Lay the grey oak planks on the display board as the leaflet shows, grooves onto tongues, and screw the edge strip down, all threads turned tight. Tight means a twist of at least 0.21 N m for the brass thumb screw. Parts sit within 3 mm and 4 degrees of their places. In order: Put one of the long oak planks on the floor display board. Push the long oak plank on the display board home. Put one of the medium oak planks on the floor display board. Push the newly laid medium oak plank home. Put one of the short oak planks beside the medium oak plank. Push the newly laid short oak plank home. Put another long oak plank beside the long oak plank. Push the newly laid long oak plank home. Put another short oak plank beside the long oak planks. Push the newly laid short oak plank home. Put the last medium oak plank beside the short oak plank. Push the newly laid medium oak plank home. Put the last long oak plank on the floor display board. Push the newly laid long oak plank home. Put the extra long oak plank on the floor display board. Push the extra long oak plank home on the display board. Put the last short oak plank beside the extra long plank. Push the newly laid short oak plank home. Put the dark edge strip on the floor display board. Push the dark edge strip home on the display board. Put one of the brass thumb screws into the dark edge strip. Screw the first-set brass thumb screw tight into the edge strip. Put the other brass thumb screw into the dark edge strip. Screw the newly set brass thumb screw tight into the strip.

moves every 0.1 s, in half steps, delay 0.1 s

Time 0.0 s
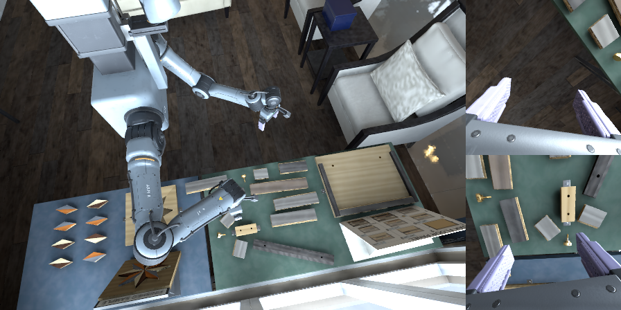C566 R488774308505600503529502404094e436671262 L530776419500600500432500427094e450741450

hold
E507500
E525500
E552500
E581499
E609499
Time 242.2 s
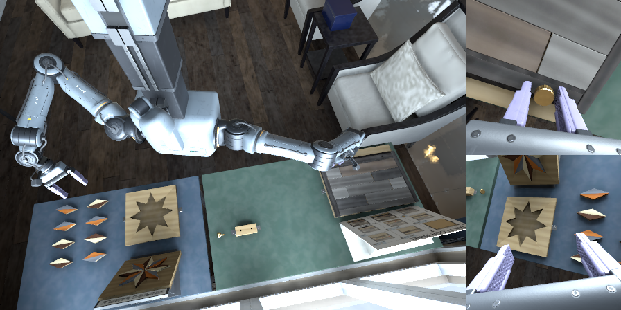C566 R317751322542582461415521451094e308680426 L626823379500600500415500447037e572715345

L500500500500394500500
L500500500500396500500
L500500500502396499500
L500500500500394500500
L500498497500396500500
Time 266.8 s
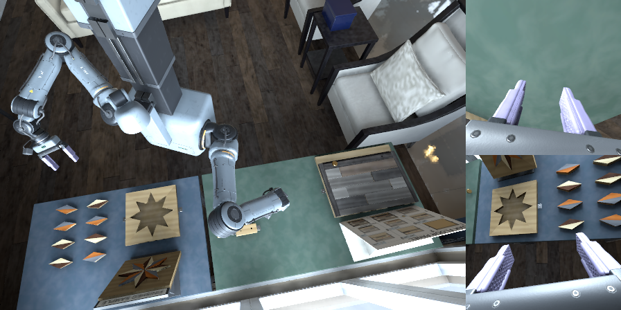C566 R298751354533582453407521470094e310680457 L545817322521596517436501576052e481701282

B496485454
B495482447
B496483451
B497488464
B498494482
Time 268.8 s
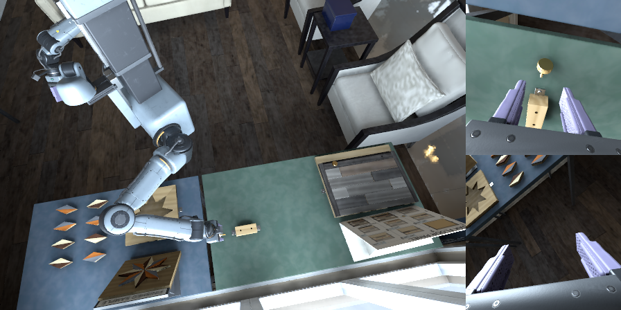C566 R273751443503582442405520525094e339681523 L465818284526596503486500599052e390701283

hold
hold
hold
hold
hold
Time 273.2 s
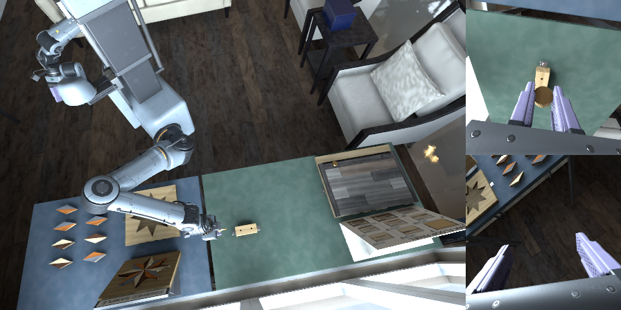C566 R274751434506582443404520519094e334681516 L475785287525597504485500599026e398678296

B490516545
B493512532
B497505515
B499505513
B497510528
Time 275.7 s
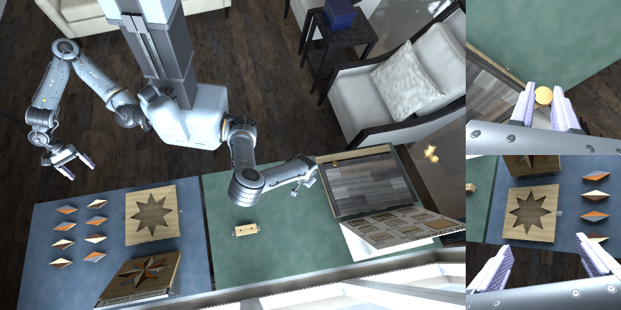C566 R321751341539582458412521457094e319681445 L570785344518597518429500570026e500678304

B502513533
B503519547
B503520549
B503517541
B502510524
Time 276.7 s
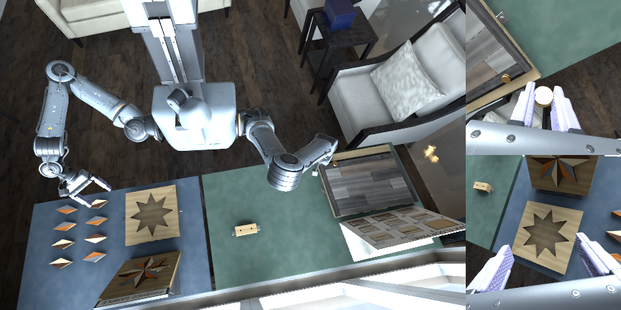C566 R351751310548582469425521437094e325681407 L592785374513597522414500551026e537678318

B505516538
B502508520
hold
hold
hold
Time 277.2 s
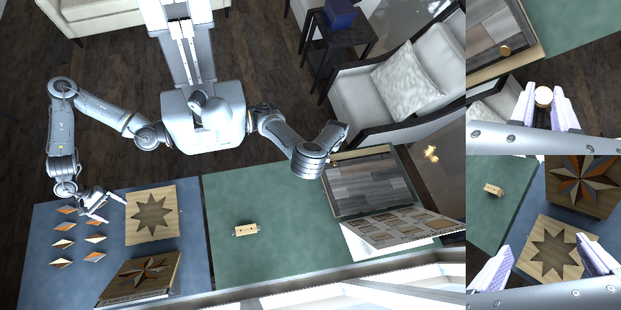C566 R365751300551582474431521431094e329681397 L599785386511597523409500542026e547678324

hold
hold
hold
hold
R500504500 L500504500
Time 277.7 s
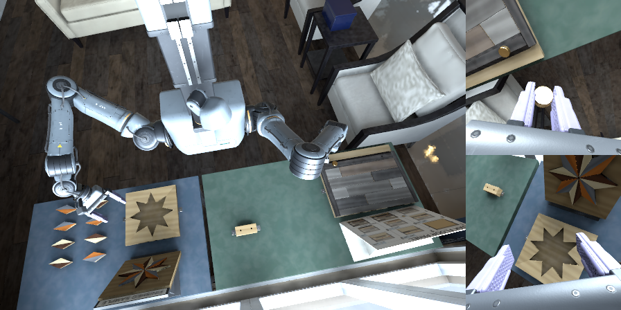C566 R365751300551582473431521431094e329681397 L599785385511597523410500543026e547678324

R500516500e500516500 L500516500e500516500
R500530500e500534500 L500530500e498532501
R500542500e500542500 L500542500e500542500
R500550500e499542498 L500550500e505546497
R500548500e499540498 L500546500e504544498
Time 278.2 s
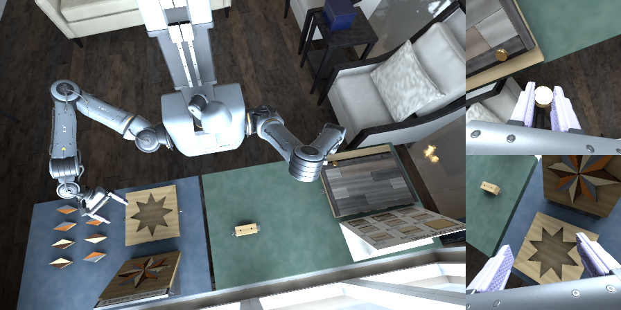C566 R365759300551582473431521431094e329689397 L599793385511597523410500543026e547687323

R500542500e500540500 L500542500e502542499
R500540500e500540500 L500540500e500540500
R500540500e500540500 L500538500e498538501
R500540500e500540500 L500538500e498538501
R500540500e500540500 L500538500e500540500
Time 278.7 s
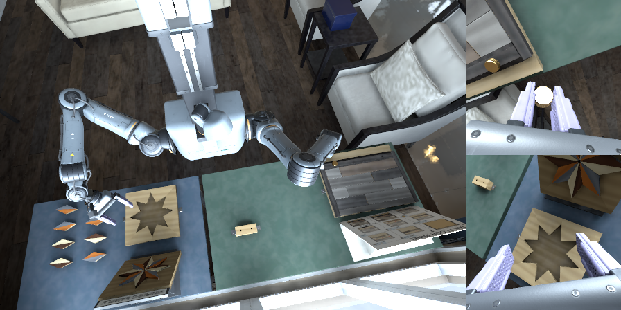C566 R365771300551582473431521431094e328700396 L599805385511597523410500543026e548698323

R500538500e500538500 L500536500e500540500
R500536500e500538500 L500536500e500538500
R500534500e501538502 L500534500e498536501
R500524500e504536503 L500526500e493530503
R500510500e504520503
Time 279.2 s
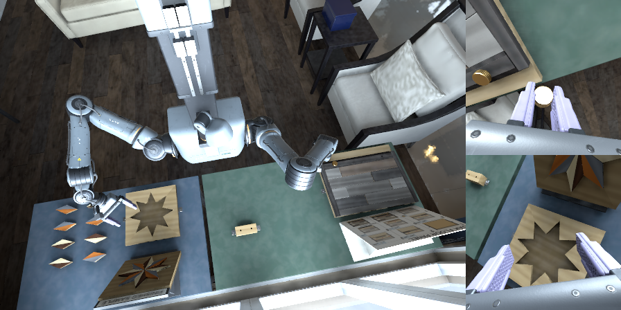C566 R365781300551582473431521431094e329711397 L599815385511597523410500543026e547708324

R500502500
hold
hold
hold
L520500500496490495500
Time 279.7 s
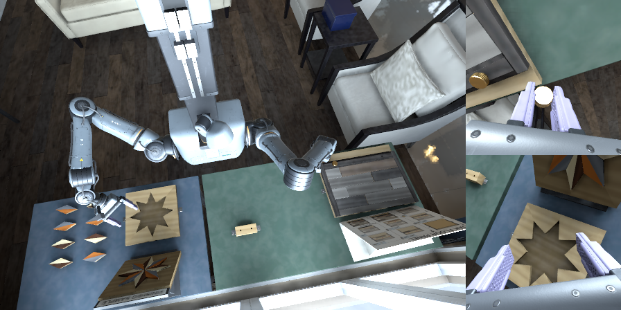C566 R365782300551582473431521431094e329711397 L599816385511597523410500543026e546709324

L542500496492482488500
L556498491489476485500
L562498491488472484500
L563500493487470482500
L563500493487470482500e533492522
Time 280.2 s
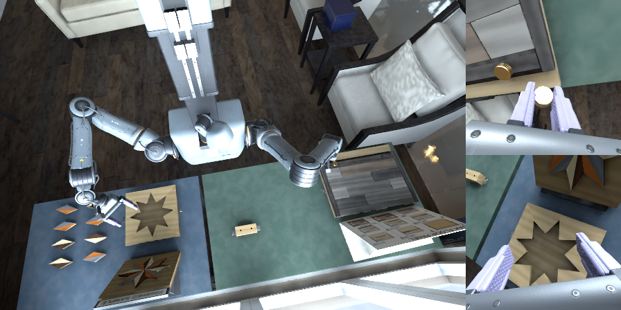C566 R365782300551582473431521431094e329711397 L613816384518597518404514522026e555708328

L563498493485470483500
L563496493485470483500
L561496493487470482500
L558498492487470482500
L558498492487470482500
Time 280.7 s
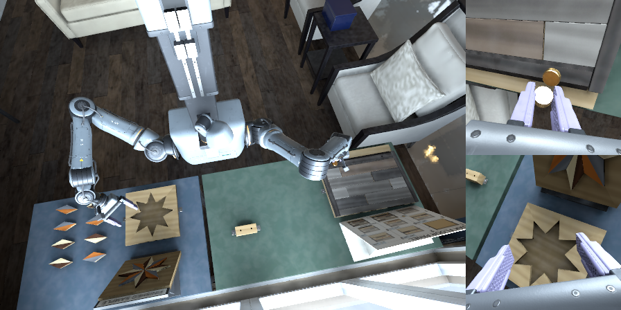C566 R365782300551582473431521431094e329711397 L630815382530595512405531490026e562707333

L557498495488470484500e518498516
L556498496488470484500
L555496494487472482500
L553496495487472482500
L549496497487470482500
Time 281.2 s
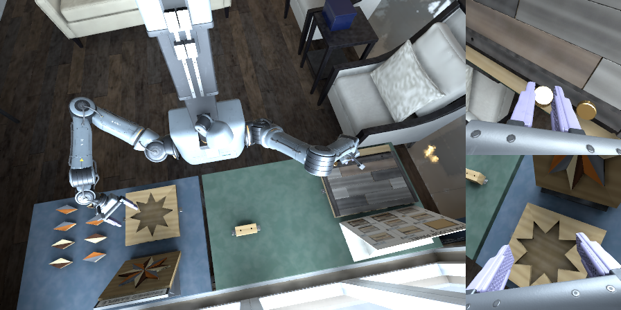C566 R365782300551582473431521431094e329711397 L646815380542590511419543460026e568708337

L547496498487470482500
L545498497487470482500
L543498497487470482500e510502506
L541496498487470482500
L540496496486470484500
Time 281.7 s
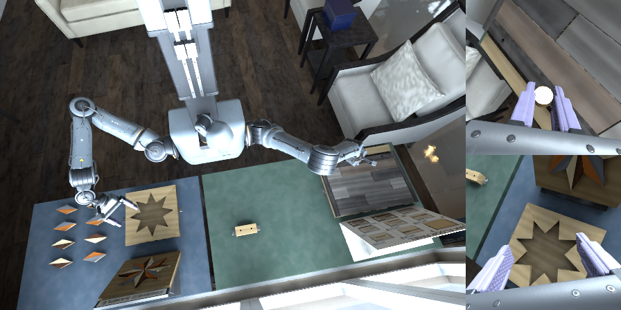C566 R365782300551582473431521431094e329711397 L659814380553583514443548433026e571710339

L537496498488470484500
L535496499487470482500
L533496500487470482500
L529496502488470484500
L529496502488470484500
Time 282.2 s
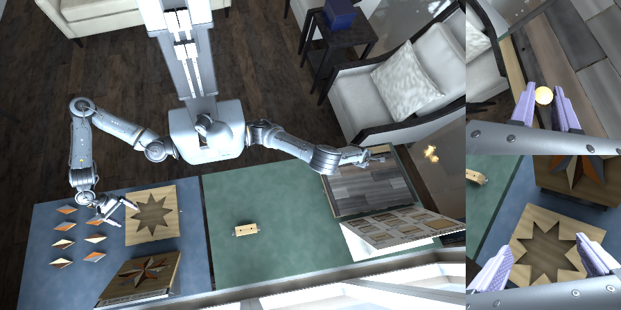C566 R365782300551582473431521431094e329711397 L669813379561576521473545415026e573712339

L527496501487470482500e509506505
L525496501487472482500
L523496502488472484500
L521496501488470484500
L518496500487470482500
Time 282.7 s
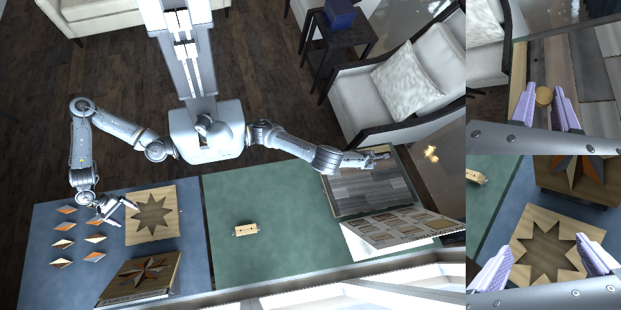C566 R365782300551582473431521431094e329711397 L676812380566569530506535407026e576715339

L518498500487470482500
L517498503488470484500
L515496504488470484500
L514496502487470482500
L512496503487470482500
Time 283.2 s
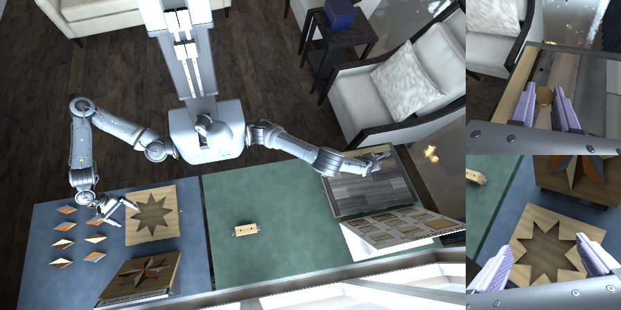C566 R365782300551582473431521431094e329711397 L680811381567562541538520410026e578719339

L511498504488470484500e513510509
L511498504488472484500
L510496502489476485500
L507498501492480488500
hold
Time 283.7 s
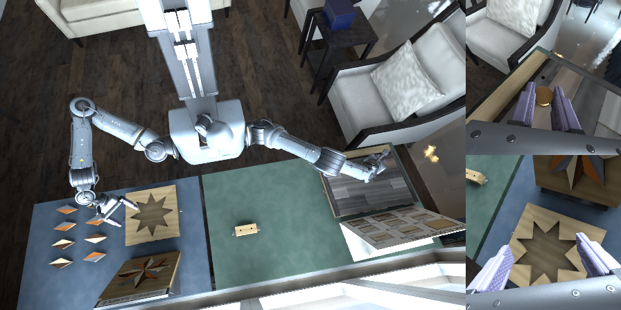C566 R365782300551582473431521431094e329712397 L683811381563558552562502422026e581722341

L502500499499498498500
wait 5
L500498500
hold
hold
hold
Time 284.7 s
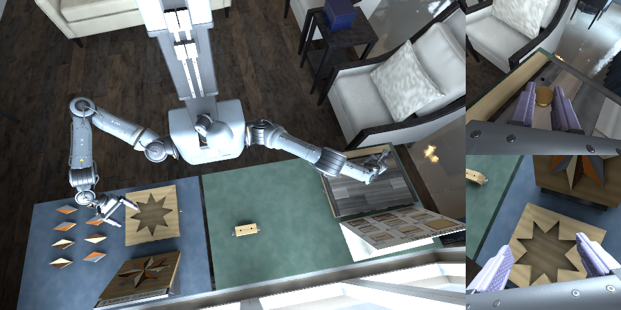C566 R365782300551582473431521431094e329712397 L684810381563557553564500423026e581722341

L514504511
L532510525
L543514535498500501500
L548514537498500501500
L542512533
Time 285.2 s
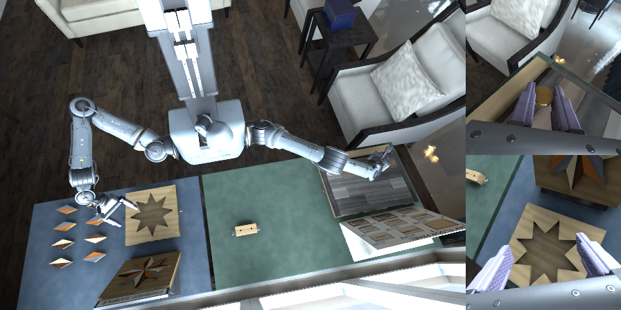C566 R365782300551582473431521431094e329712397 L692813388562558553565500424026e587728346

L532510525
L517508512
L504506505
L500510500
L500514500
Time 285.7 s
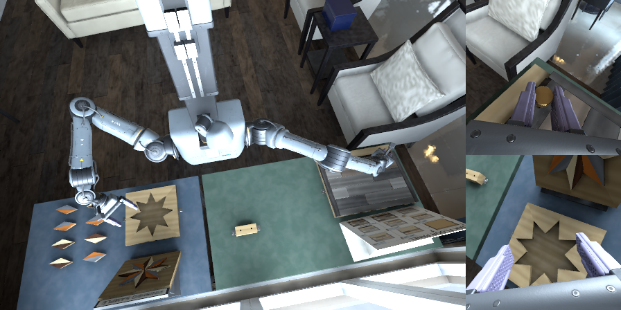C566 R365782300551582473431521431094e329712397 L697816392563558553564500424026e591732349

L500508500
hold
hold
L500508500
L500516500
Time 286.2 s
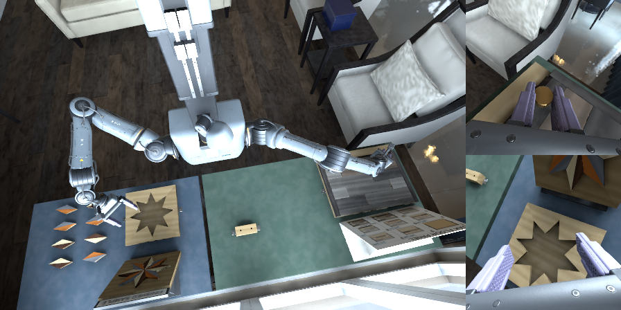C566 R365782300551582473431521431094e329712397 L697818392563558553564500424026e591733349

L500516500
L500512500
L500510500
L500506500
L499502498
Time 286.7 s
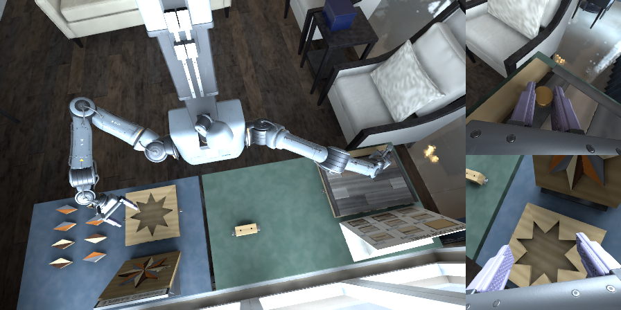C566 R365782300551582473431521431094e329712397 L696821392563558553564500424026e592736349

L503500496
hold
hold
L503500496500500500511
hold
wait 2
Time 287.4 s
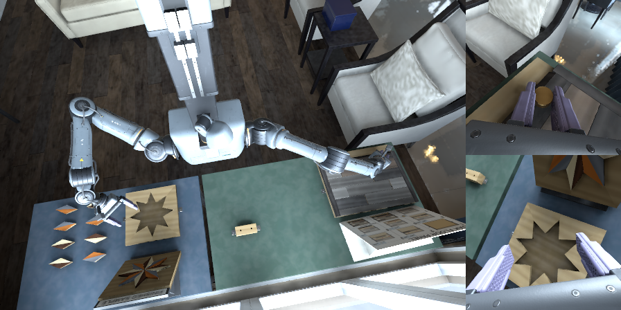C566 R365782300551582473431521431094e329712397 L697821392562558553565500424036e592736349

hold
hold
L498500501494500507500
L499500498485500516500
L500502500480502523500
